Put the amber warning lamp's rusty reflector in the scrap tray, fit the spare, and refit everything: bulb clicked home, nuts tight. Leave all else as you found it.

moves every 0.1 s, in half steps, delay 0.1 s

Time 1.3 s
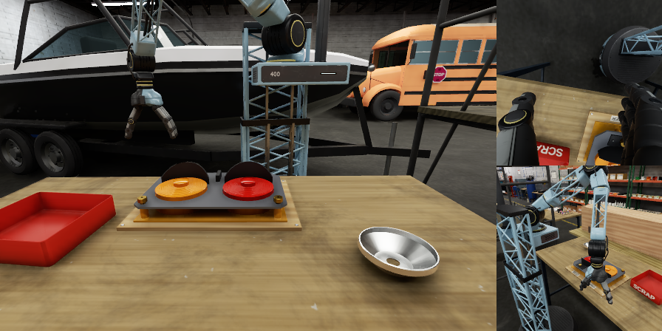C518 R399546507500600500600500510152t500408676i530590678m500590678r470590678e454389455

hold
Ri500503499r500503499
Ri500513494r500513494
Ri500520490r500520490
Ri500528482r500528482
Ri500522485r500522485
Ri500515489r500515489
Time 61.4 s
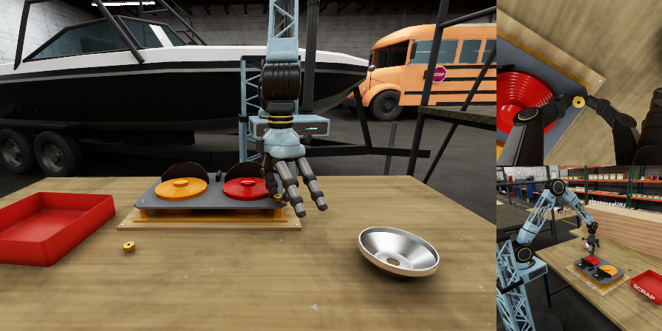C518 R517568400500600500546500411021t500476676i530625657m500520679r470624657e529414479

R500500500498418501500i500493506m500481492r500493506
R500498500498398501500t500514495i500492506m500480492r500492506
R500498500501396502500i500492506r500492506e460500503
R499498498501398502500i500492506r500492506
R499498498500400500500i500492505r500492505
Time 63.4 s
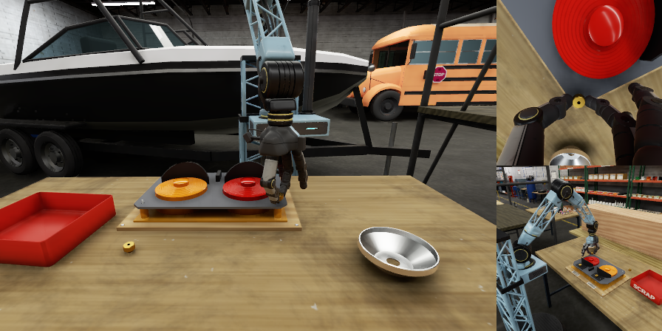C518 R517567401500600500557500582018t500477676i530595676m500518678r470595677e503416482

R497466483500528500500
R495480464500556500500
R492498449500576500500
R491508447500584500500
R491524447500586500500
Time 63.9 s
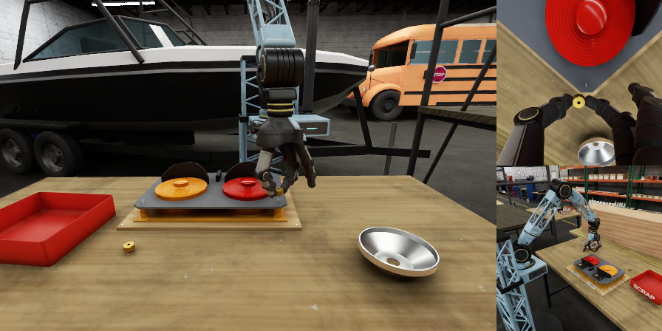C518 R516561394500600500583500556018t500477676i530595676m500518678r470595677e507415481

R492538444500584500500
R492554444500584500500
R491562447500582500500
R492560456498570501500
R494554466498554501500
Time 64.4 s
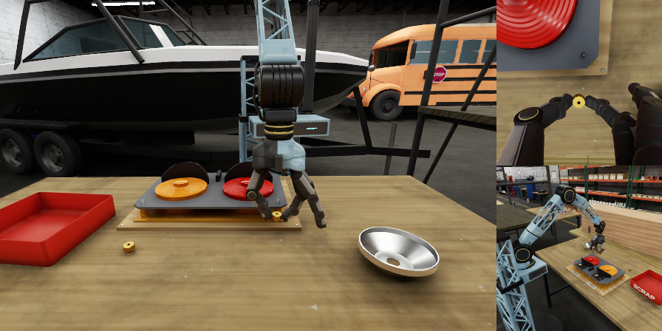C518 R514572379500600501598500481018t500477676i530595676m500518678r470595677e515427467

R498544480498532501500
R499536491498512501500
R499524498
R500508500499500498500
hold
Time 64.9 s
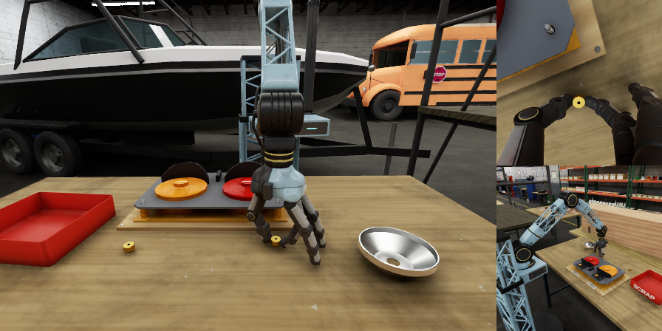C518 R513583374500600500589501455018t500477676i530595676m500518678r470595677e518435459

R501500502
hold
hold
R500500500500498500500t500509497m500487495
R500500500500496500500t500502499m500497499
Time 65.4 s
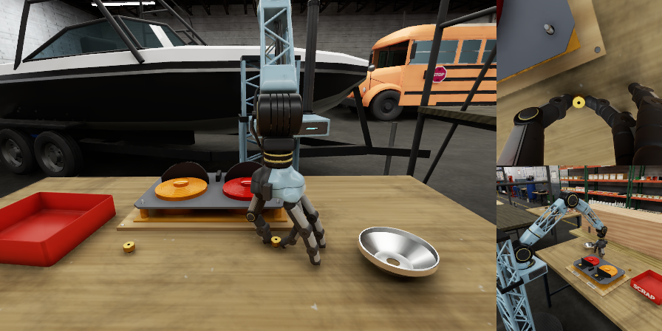C518 R513583374500600500589500455017t500477676i530595676m500518678r470595677e518435459

R500500500500496500500t500499500m500501500
R498500501500496500500
R498500501500494500500t500499500
R500498500t500499500m500500499
R500488500t500496500m500503500
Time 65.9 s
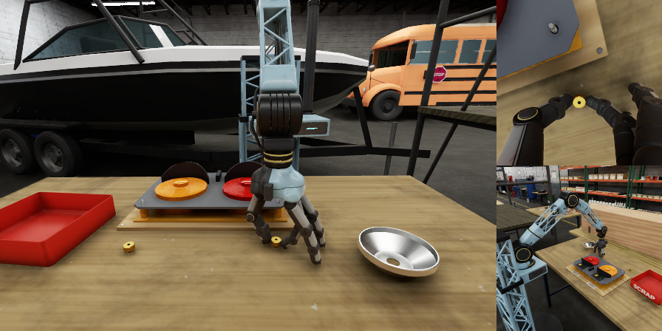C518 R513583374500600500591500459021t500476676i530595676m500521678r470595677e517435459

R500476500t500494500i500512494m500506500r500512493
R499462505t500495500i500517491r500519490
R497450514500498500500t500498500i500517490m500503500r500524485
R493440535i500516489r500517488
R488434558t500501500i500514489r500507494
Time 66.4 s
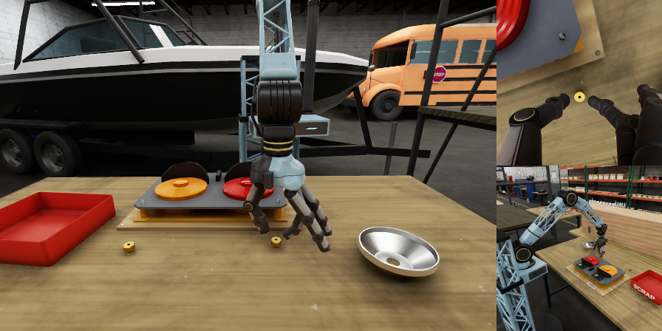C518 R513576376500600500592500460032t500471676i530610669m500526678r470613667e517430463

R486438578r500505496
R484446586500498500500i500506495r500506495
R484458594i500503497r500504496
R483464596503498501500r500505496
R483468599503498501500i500501499r500505496
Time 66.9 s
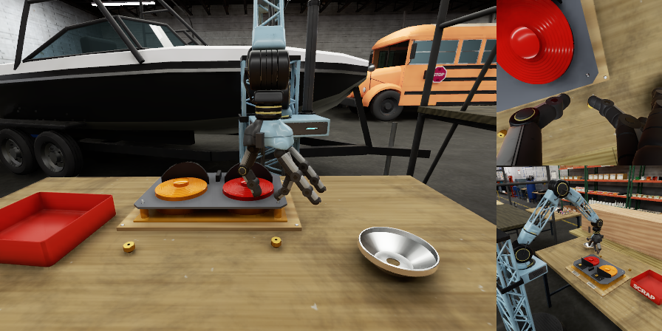C518 R509561396500600499592499461031t500472676i530623658m500526678r470619662e516413481

R481470600r500503497
R481472600502498499500r500505496
R480472598r500504497
R480476598503498501500
R482480602
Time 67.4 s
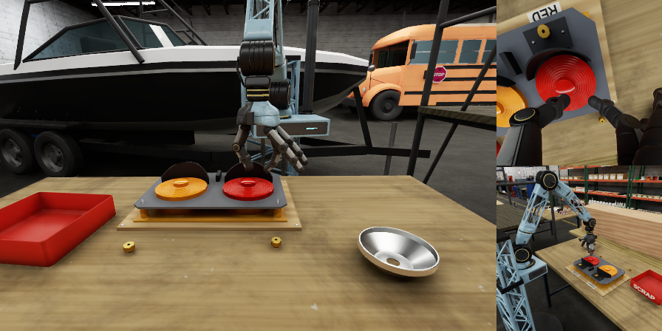C518 R504553422500600499593499463031t500472676i530625657m500526678r470623658e516400502

R482488602503498501500
R483496599
R482518590502498499500
R485536576
R492548545
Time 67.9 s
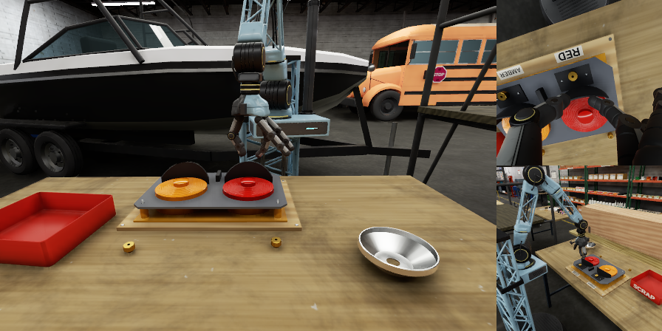C518 R500551448500600499593499464031t500472676i530625657m500526678r470624658e518393520

R498546515
R500528500
hold
R500500500
R500500500
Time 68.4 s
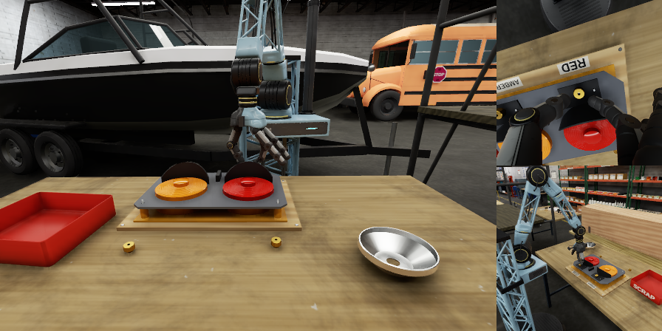C518 R499560454500600500594500465031t500472676i530625657m500526678r470624658e515394516

R500504500
R501516502
R503530501
R501534497
R500530500
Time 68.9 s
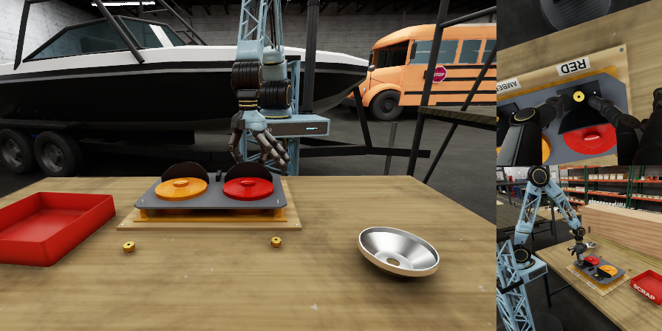C518 R499563454500600500594500465031t500472676i530625657m500526678r470624658e514396513

R500518500
hold
hold
R500498500498498501500t500502500m500498500
R500498500498496501500t500505500m500495500
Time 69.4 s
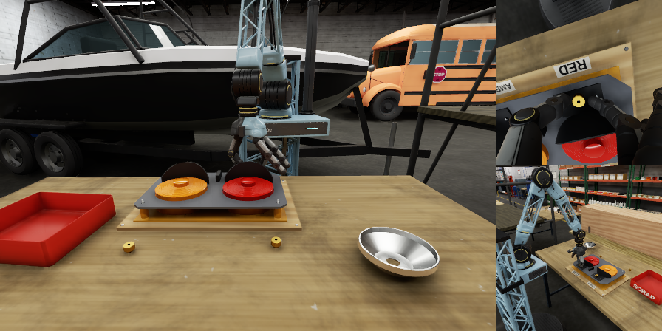C518 R499568454500600500594500465031t500472676i530625657m500526678r470624658e513397509

R501498502500494500500
Rt500505500m500495500
R500500500500496500500t500501500m500499500
R500500500500490500500t500504498i500498502m500493497r500499500
R500500500501464502500t500510496i500494505m500485494r500496503
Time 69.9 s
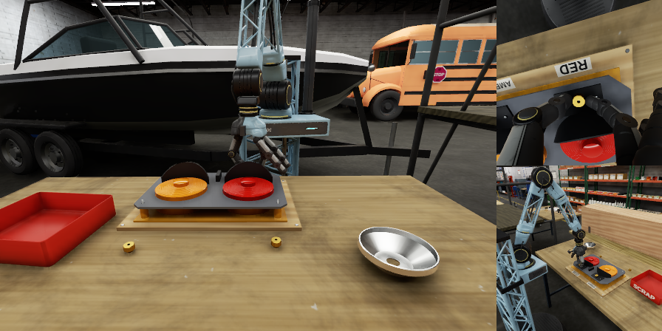C518 R499567454500600500595500468022t500476676i530625657m500521678r470624658e513397510

R500500500501438502500t500516494i500493506m500477490r500493506
R500500500500424500500t500516494i500492506m500477490r500493505
R500500500500422500500t500517494i500492506r500494504e481502507
R500500500500422500500i500492506m500478491r500495504
R502498499500428500500i500492505r500492505
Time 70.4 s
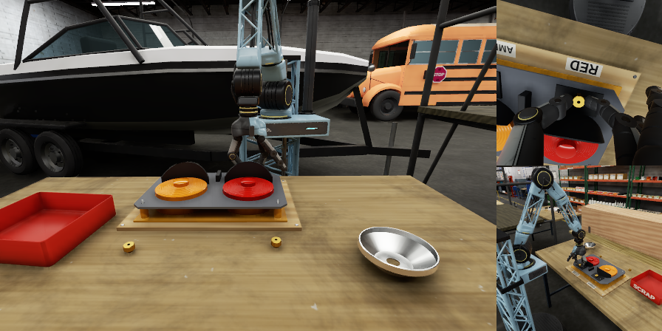C518 R499567455500600500598500522017t500478675i530616664m500518677r470612667e509398511

R502498499500454500500i500492505r500492505
R502500499i500492505r500495503
Ri500492505m500477490r500495503
Ri500492505r500496502
R500500500500500500500i500491504
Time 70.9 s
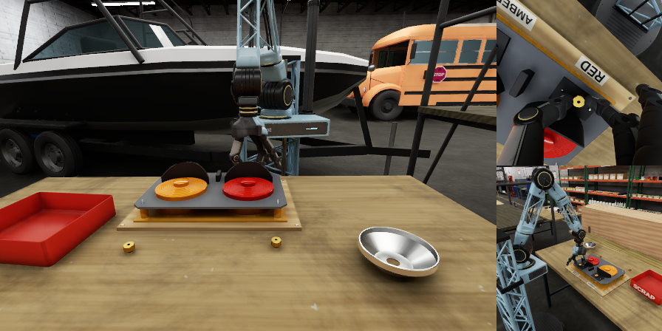C518 R499567455500600500584500554017t500478675i530604672m500518677r470604672e506398512

hold
Rr500497501
hold
Rt500513495i500499501m500480492
R502500499500502500500t500506498i500500501m500492497r500501500
R502500499500504500500t500499500i500501500m500500501r500502499
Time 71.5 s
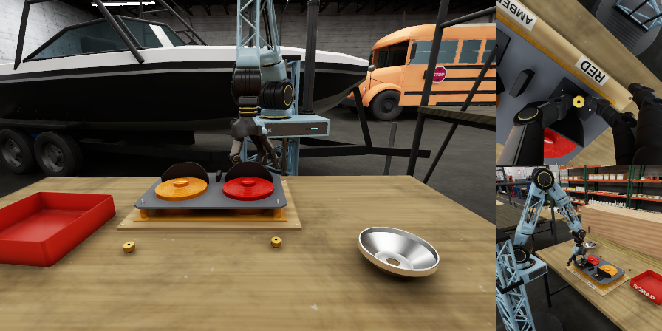C518 R499567455500600500584500554017t500478675i530595676m500518677r470598675e505398512

R502500499500506500500i500500499m500501500
R502500499500508500500t500499500
R502498499500528500500m500501500
R500494500500556500500t500498500i500501500m500502500
R500494500500572500500
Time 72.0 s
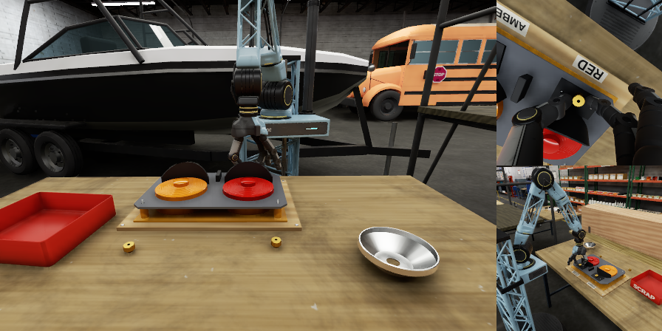C518 R499567454500600500592500539021t500475676i530595675m500520677r470600674e507398512

R500496500500574500500
R500500500500550500500
hold
R498500501500502500500i500505498m500501500r500505498
hold
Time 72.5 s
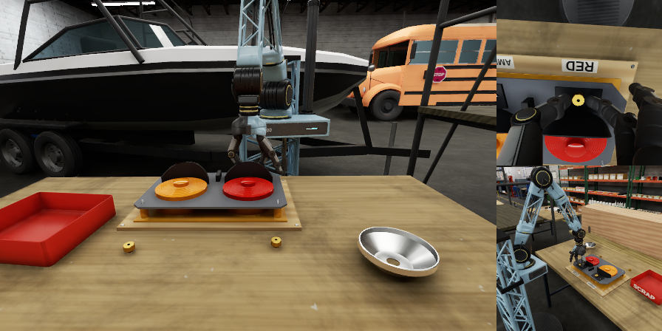C518 R499567454500600500600500497025t500474676i530596676m500522677r470600674e511397511

Ri500512494m500501500r500510494
R498500485t500499500i500516490m500502500r500512491
R492500467i500516490r500512491
R475500471i500515489r500514490
R461500489i500511491
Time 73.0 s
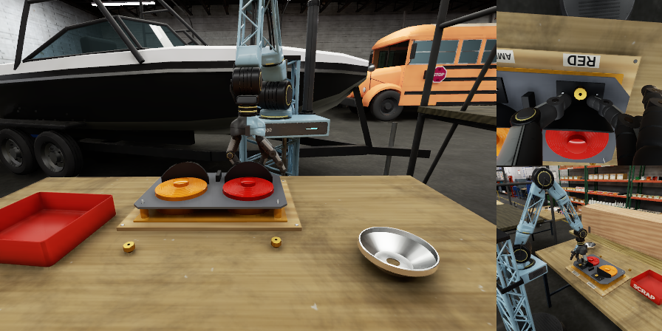C518 R498567450500600500600500497027t500473676i530615665m500524677r470615664e510398509

R478500511i500507494r500507494
R511500522i500505496
R524500532m500499500
R512502544
R488502542m500497500
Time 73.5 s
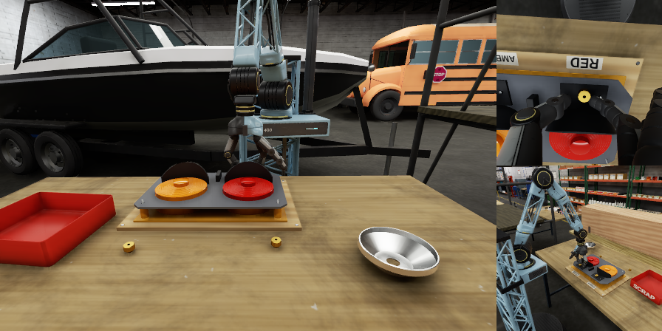C518 R497566453500600500600500497031t500473676i530625657m500528678r470624657e510398511

R473502537500500500500
R495500526m500493499
R531500516m500491499
R559500502m500496499
R565500491m500499500
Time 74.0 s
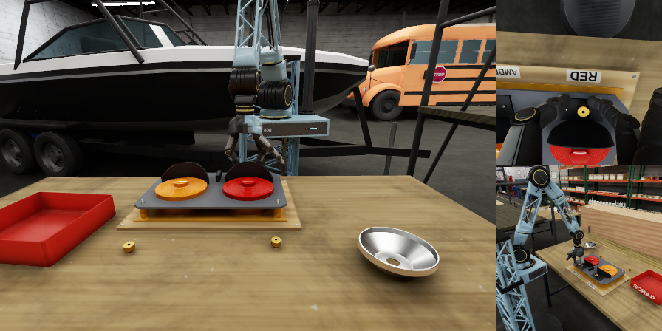C518 R498567461500600500600500497027t500473676i530625657m500523678r470624657e510396515

R531500481m500502500
R493500476
R478500464
R489500455
R513500455t500505499
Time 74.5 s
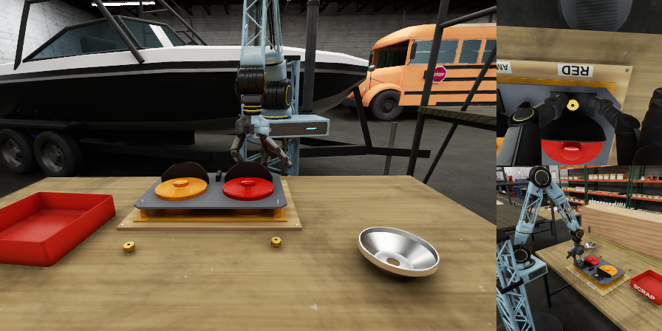C518 R501566455500600500600500496033t500468676i530625657m500525678r470624657e513396512

R528502465t500507499
R508502474t500510498
R471504487t500511498
R441502498
R433500510t500501500
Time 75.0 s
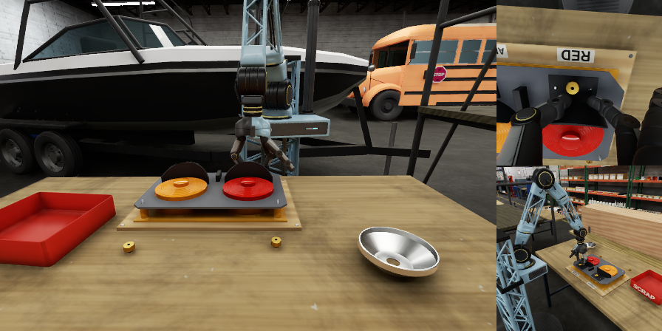C518 R500567448500600500600500497026t500475675i530625657m500525678r470624657e512398508

R469500519t500497500
R510500524t500497501r500501500
R522500533
R512500544
R490500541t500499500
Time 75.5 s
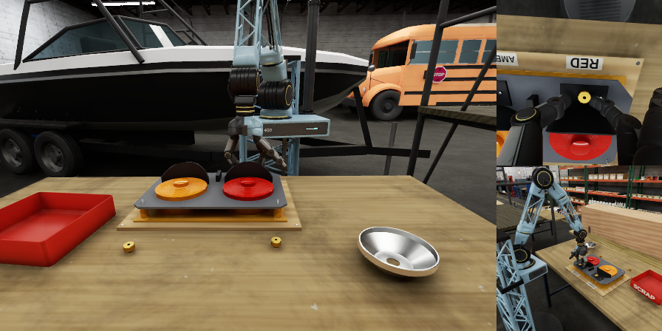C518 R497566454500600499600500497031t500473676i530625657m500528679r470625656e509398511

R474500534m500495499
R495500526m500493499
R530500515m500492499
R559500502m500496499
R565500491m500501500
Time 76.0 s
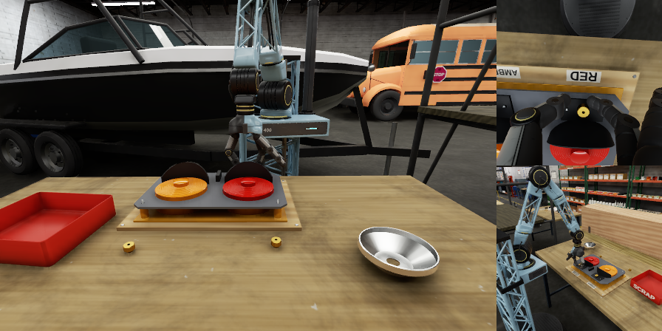C518 R498567461500600500600500497027t500473676i530625657m500523678r470625657e510396515

R532500483
R492500475
R478500464
R488500453t500503499
R513500455
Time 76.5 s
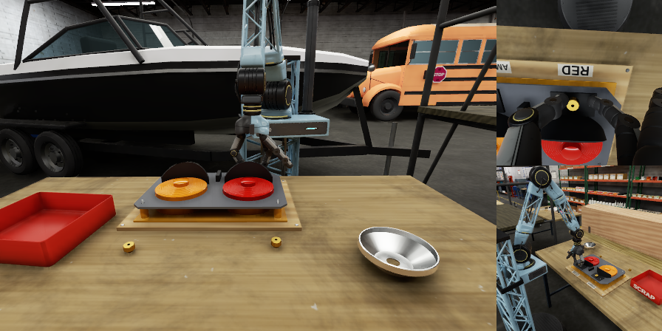C518 R501566455500600500600500496033t500468677i530625657m500525678r470625657e512396512

R528502465t500507499
R509502476t500510498
R473502486t500511498
R441500498t500509498
R433500510t500501500
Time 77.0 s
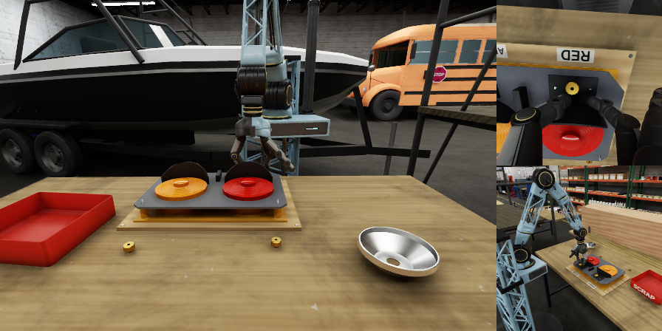C518 R500567448500600500600500497027t500475675i530625657m500525678r470625657e511399508

R467500520t500498501
R510500524t500496501
R522500533
R512500544
R490500541m500497499
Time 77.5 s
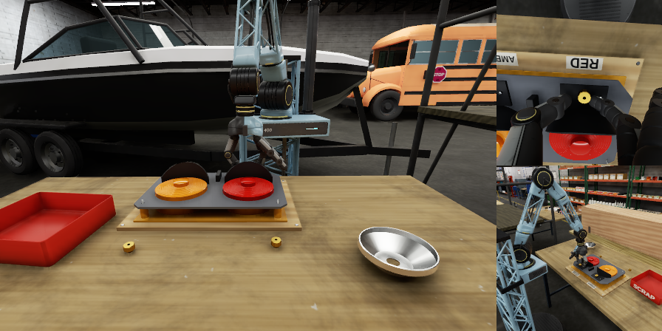C518 R497566454500600499600500497031t500474676i530625657m500528679r470625657e509398511

R474500534m500495499
R496500524m500493499
R527500510m500492498
R537500485m500496499
R521500464m500501500
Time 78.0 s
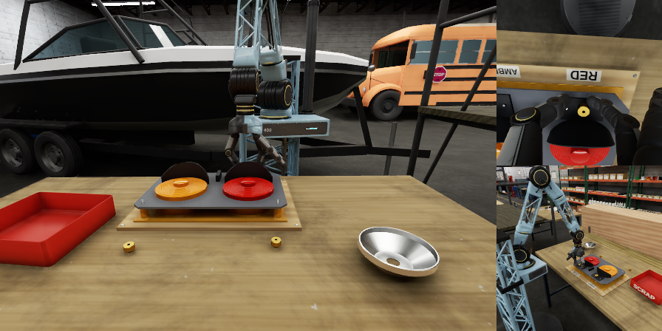C518 R498567460500600500600500497027t500473676i530625657m500523678r470625657e510396515

R504500467
R500500484
hold
hold
R495500480e502504487
